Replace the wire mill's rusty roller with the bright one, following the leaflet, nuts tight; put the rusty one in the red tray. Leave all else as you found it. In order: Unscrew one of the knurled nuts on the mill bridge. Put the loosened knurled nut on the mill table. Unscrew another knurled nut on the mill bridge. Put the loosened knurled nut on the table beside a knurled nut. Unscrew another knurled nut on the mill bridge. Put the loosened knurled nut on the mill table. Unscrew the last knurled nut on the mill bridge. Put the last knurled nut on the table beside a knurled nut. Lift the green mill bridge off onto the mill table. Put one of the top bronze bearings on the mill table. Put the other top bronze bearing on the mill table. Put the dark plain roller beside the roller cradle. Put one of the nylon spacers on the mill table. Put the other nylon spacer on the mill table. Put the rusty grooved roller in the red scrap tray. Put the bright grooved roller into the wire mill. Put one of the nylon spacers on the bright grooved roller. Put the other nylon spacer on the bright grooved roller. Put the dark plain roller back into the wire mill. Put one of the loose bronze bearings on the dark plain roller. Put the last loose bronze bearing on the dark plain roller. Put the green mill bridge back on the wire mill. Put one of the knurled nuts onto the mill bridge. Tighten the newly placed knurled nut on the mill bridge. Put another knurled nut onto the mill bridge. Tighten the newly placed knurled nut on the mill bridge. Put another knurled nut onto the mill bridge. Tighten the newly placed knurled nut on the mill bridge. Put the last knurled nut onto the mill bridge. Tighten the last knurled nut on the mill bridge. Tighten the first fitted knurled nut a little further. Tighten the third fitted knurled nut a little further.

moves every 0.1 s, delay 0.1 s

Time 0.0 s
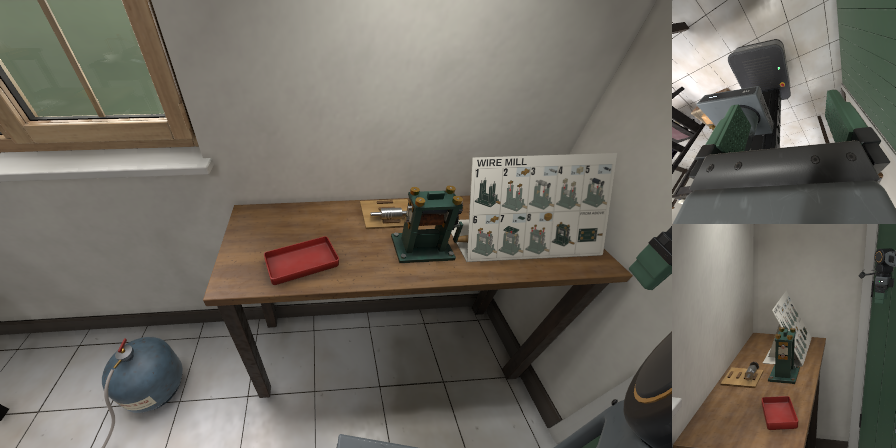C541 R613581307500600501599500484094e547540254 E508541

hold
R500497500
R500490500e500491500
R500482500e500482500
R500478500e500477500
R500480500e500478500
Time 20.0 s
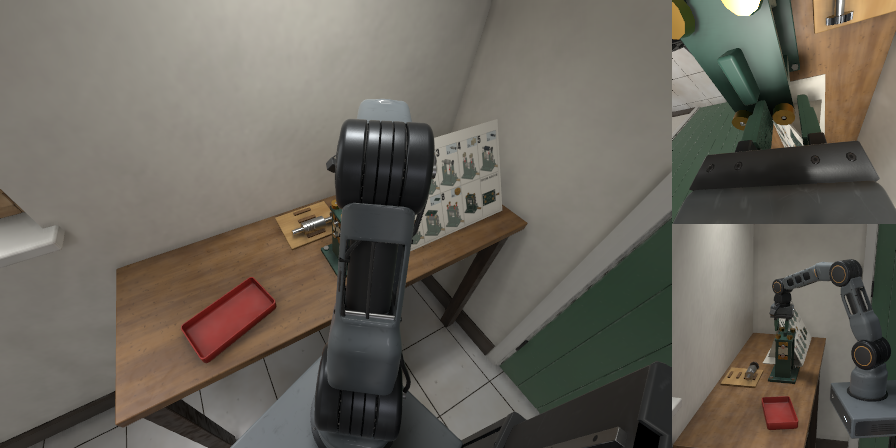C546 R516622391500600500470499595033e506545310 E455546

R500499500500557500500
R500500500500557500500
R500500500500557500500
R500500500500557500500
R500500500500557500500
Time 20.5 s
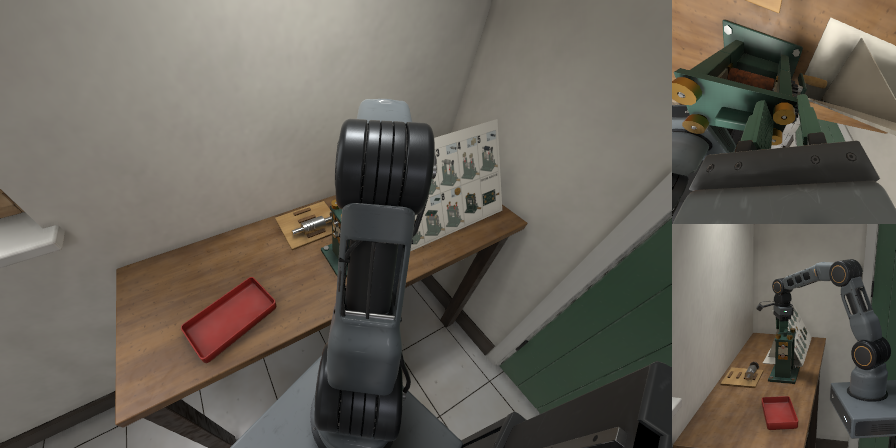C546 R516622391500600500567500574033e506545310 E455546

R500500500500557500500
R500500500500557500500
R500500500500556500500
R500500500500556500500
R500500500500557500500
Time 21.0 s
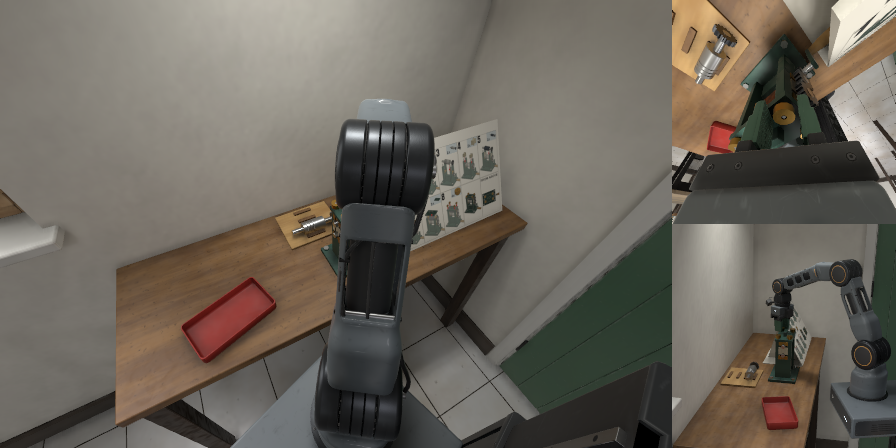C546 R516622391500600500598500479033e506545310 E455546

R500500500500557500500
R499500500500557500500
R500500500500557500500
R500500500500557500500
R500500500501557500500
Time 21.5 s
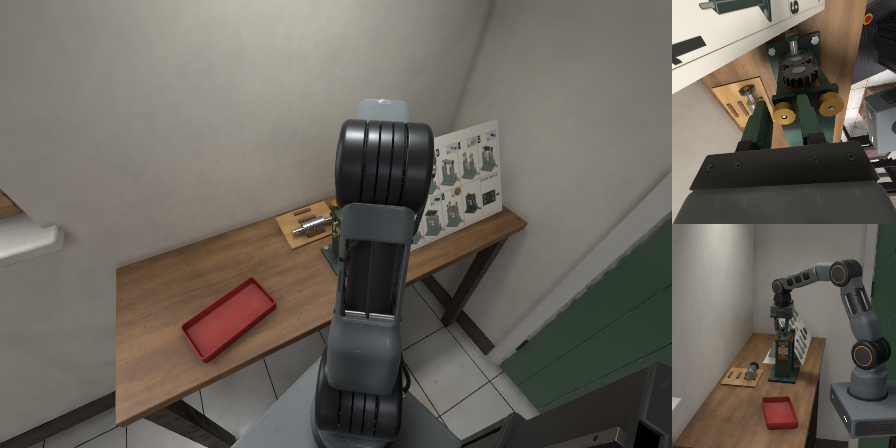C546 R516622391500600500531500405033e506546311 E455546

R500500500501557500500
R500500500500557500500
R500500500500557500500
R500500500500557500500
R500500500500554500467
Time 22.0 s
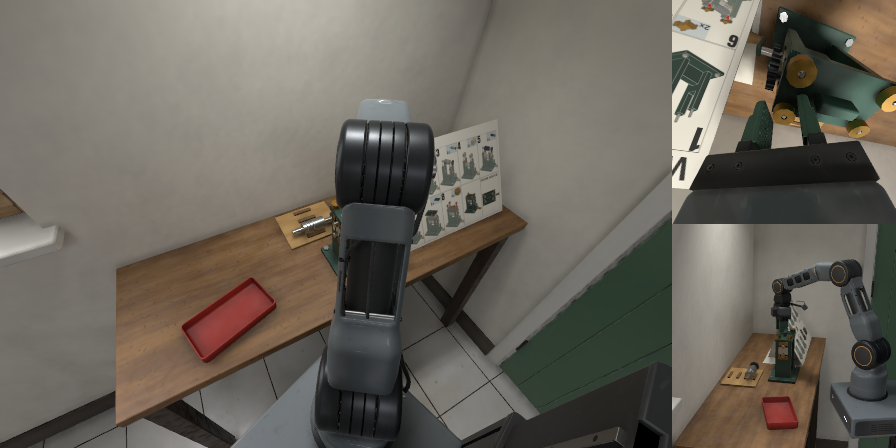C546 R516622391500600500433500426033e506545310 E455546

R500500500500539500500
R500500500500522500500
R500500500500510500500
hold
hold
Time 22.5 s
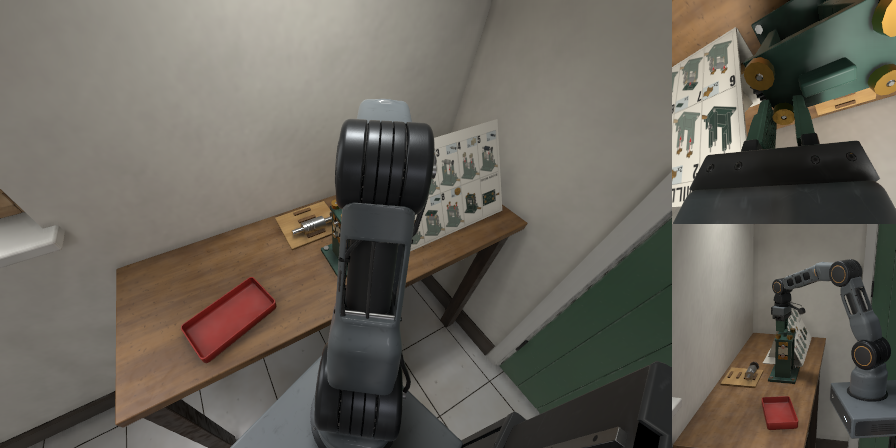C546 R516622391500600500402500478024e506546311 E455546

hold
hold
R500499500500477500500
R500499500500453500500
R500499500500443500500
R500499500500443500500
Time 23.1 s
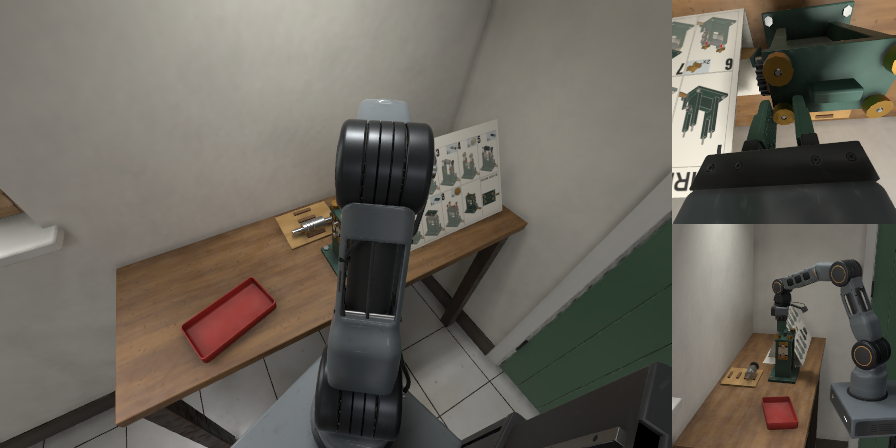C546 R516622391500600500421500439024e506545310 E455546

R500499500500443500500
R500499500500443500500
R500499500500444500500
R500499500500444500500
R500499500500443500500
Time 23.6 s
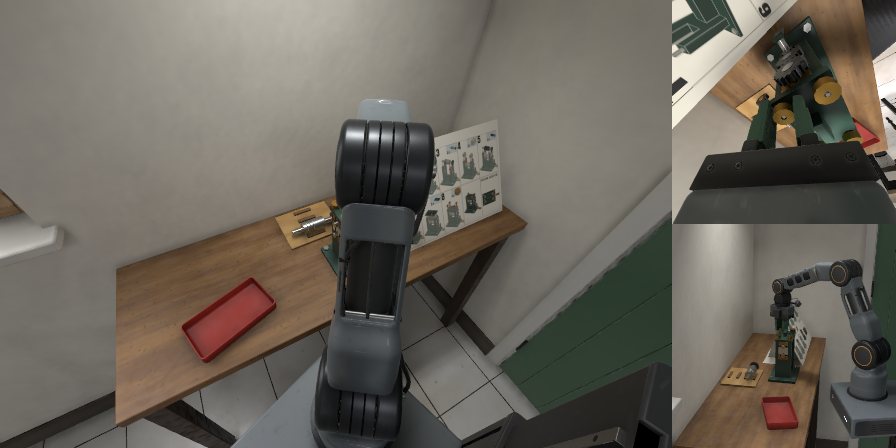C546 R516622391500600501513501401024e506545310 E455546

R500499500500443500500
R500499500500443500500
R500499500500443500500
R500499500500443500500
R500499500500443500500
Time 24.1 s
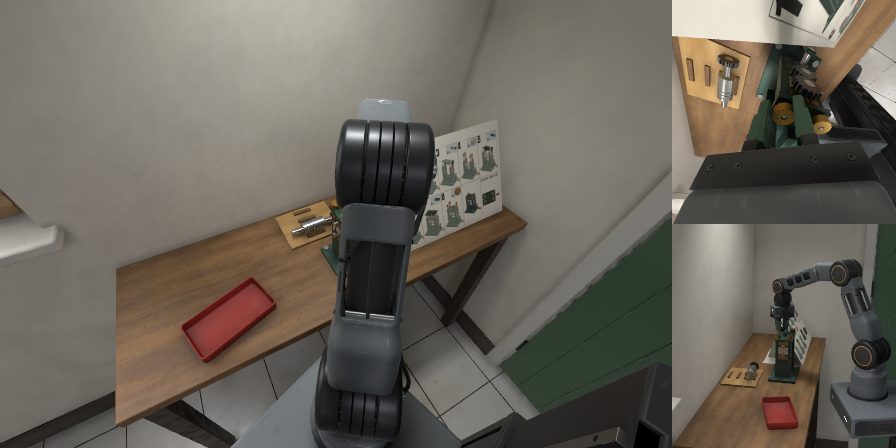C546 R516622391500600501592501462024e506545310 E455546

R500499500500443499500
R500499500500443499500
R499499500500443499500
R499499500500443499500
R499499500500443499500
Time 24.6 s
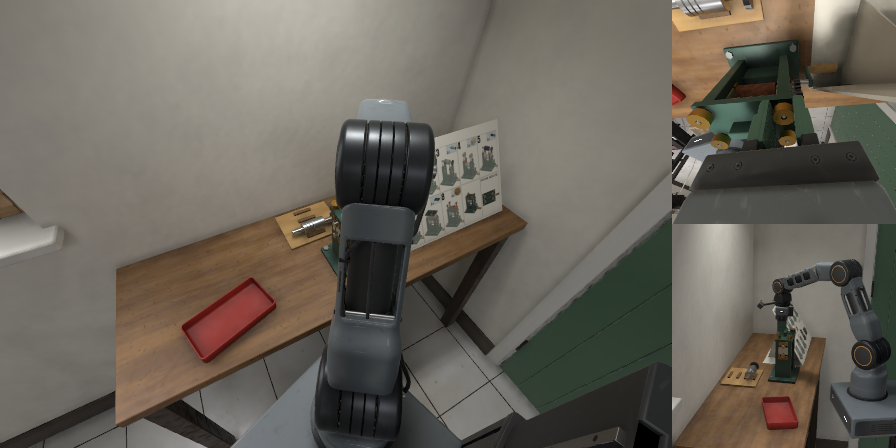C546 R516622391500600501579500561024e506545310 E455546

R499499500500443499500
R499499500500443500500
R499499500500443500500
R499499500500443500500
R499499500500446500510
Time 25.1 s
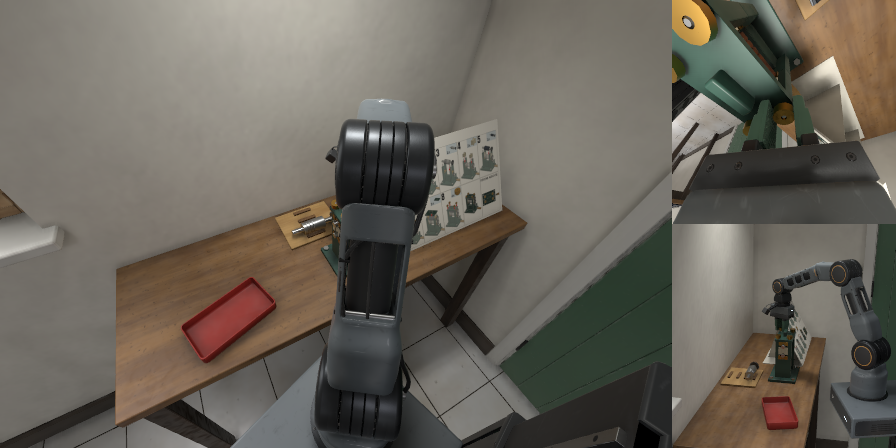C546 R516622391500600501487499599024e506545310 E455546

R499499500500460500509
R499500500500477500500
R499500500500490500500
hold
hold
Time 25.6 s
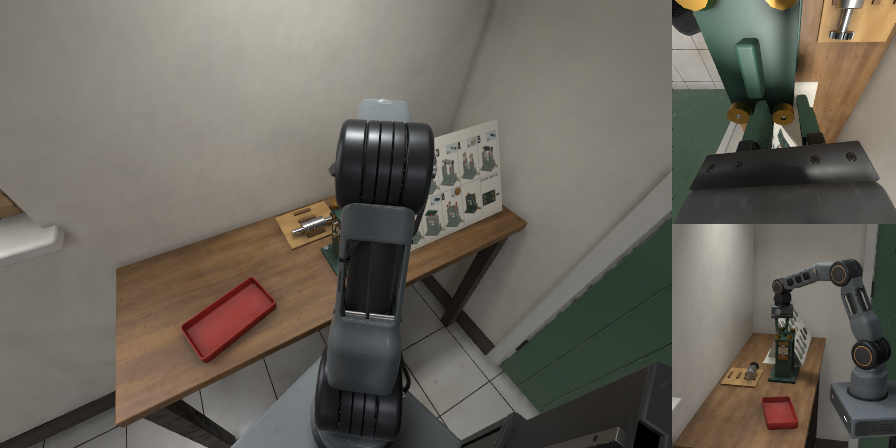C546 R516621391500600501440499580033e506545310 E455546

hold
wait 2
R501500500500524500500
R501500500500547500500
R500500500500556500500
R500500500500556500500
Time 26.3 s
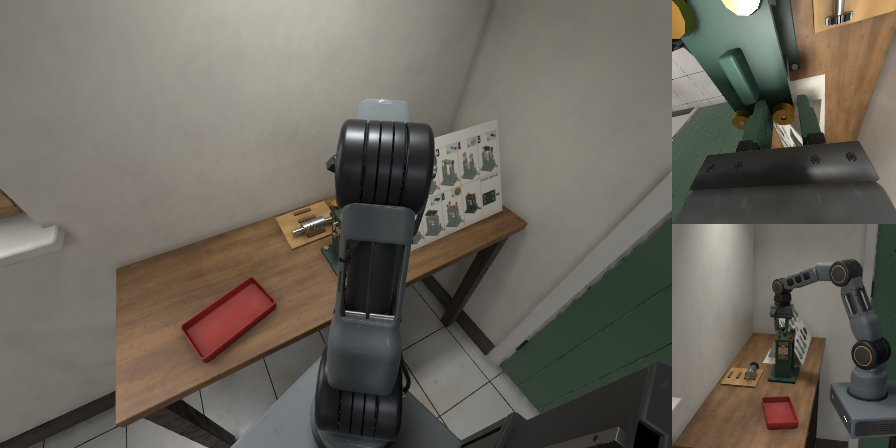C546 R516622391500600501470499595033e506545310 E455546

R500499500500557500500
R500499500500557500500
R499500500500557500500
R499500500500557500500
R500500500500557500500
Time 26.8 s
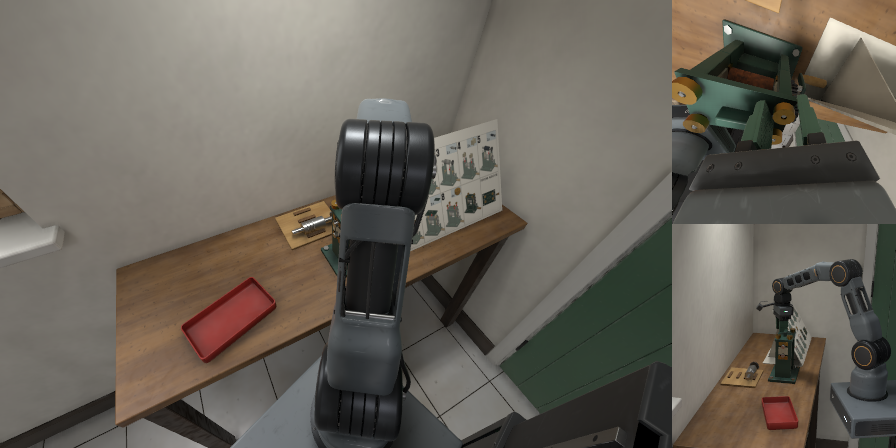C546 R516621391500600501567500574033e506545310 E455546

R500500500500557500500
R500500500500557500500
R500500500500557500500
R500500500500557500500
R500500500500557500500
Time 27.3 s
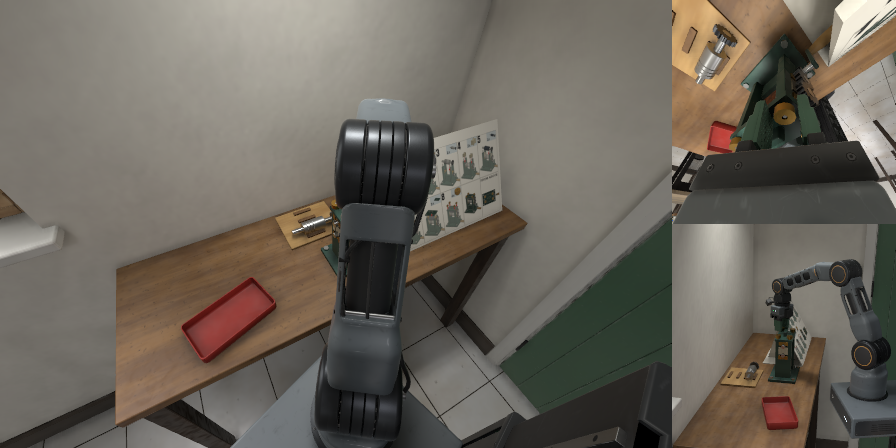C546 R516621391500600500598500479033e506545310 E455546

R500500500500556500500
R500500500501556500500
R500500500501557500500
R500500499500557500500
R500500500500557500500
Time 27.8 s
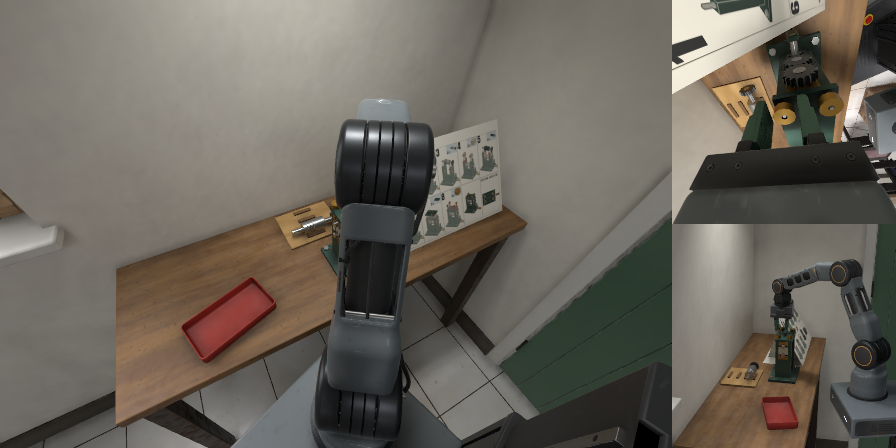C546 R516621391500600501531501405033e506545310 E455546

R500500500500557500500
R500500500500557500500
R500500500500557500500
R500500500500557500500
R500500500501554500467
